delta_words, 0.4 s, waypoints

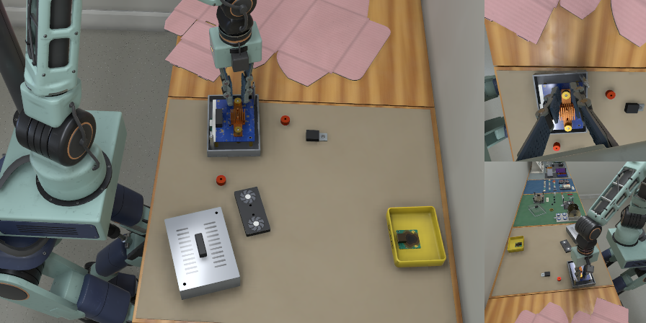R -22 1115 941, 0 100 0, 98 0 22, 21. Base. Camera 1176, -1 82 57, 100 1 0

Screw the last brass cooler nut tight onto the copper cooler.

R left 4 near 2 ccw 36 close 6 B500500500
